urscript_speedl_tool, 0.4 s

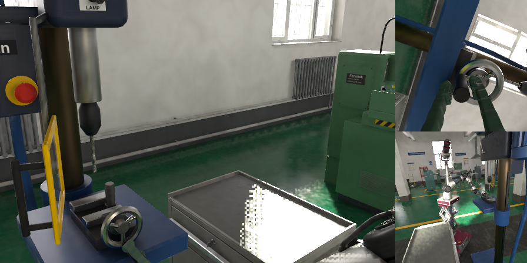R -130 471 642, -61 0 79, -43 -84 -33, 29. Camera 1612, 0 30 96, 100 0 0

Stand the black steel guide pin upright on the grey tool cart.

speedl(in_tool([0.000, 0.002, -0.004, 0.00, 0.00, 0.00]), a=5)
rq_move(179)
